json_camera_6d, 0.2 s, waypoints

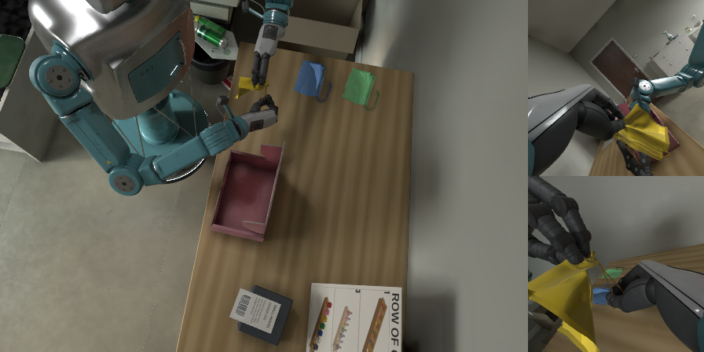R 7 -220 1098, 11 -69 72, 98 18 2, 0, tips 14 46 123, 21 50 125, 5 46 124. L -14 -252 997, -16 78 60, 9 -59 80, 0, tips 17 -45 122, 23 -56 126, 4 -51 123. Base. Camera 1919, 8 -30 -95
{"right": {"position": [0.007, -0.220, 1.098], "rotation": [0.145, -0.703, -0.696, 0.984, 0.179, 0.024], "gripper": 0.000, "thumb": [0.014, 0.046, 0.123], "index": [0.021, 0.050, 0.125], "middle": [0.005, 0.046, 0.124]}, "left": {"position": [-0.014, -0.252, 0.997], "rotation": [-0.983, -0.184, -0.027, 0.089, -0.594, 0.800], "gripper": 0.000, "thumb": [0.017, -0.045, 0.122], "index": [0.023, -0.056, 0.126], "middle": [0.004, -0.051, 0.123]}, "base": [0.000, 0.000, 0.000]}

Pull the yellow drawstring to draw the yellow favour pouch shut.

{"right": {"position": [-0.001, -0.209, 1.087], "rotation": [0.151, -0.750, -0.644, 0.984, 0.178, 0.023], "gripper": 0.000, "thumb": [0.020, 0.078, 0.105], "index": [0.018, 0.026, 0.113], "middle": [0.005, 0.036, 0.118]}, "left": {"position": [-0.014, -0.252, 0.997], "rotation": [-0.983, -0.184, -0.028, 0.089, -0.594, 0.800], "gripper": 0.000, "thumb": [0.020, -0.071, 0.107], "index": [0.019, -0.033, 0.114], "middle": [0.005, -0.043, 0.119]}, "base": [0.000, 0.000, 0.000]}
